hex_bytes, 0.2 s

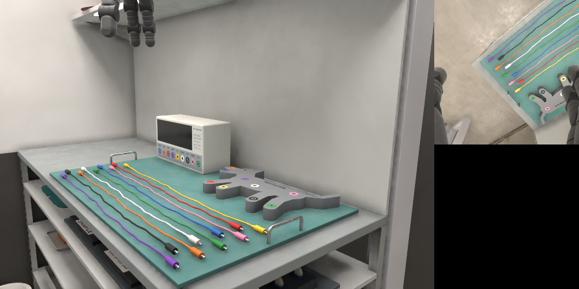R -156 -75 644, 0 100 0, 7 0 100, 152, tips 0 -92 177, 15 90 178, -15 90 178. Base. Camera 1230, 0 19 98, 100 0 0

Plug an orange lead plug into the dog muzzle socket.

7F07FE82880980081C0008008338008007CD8008007CD800800800800
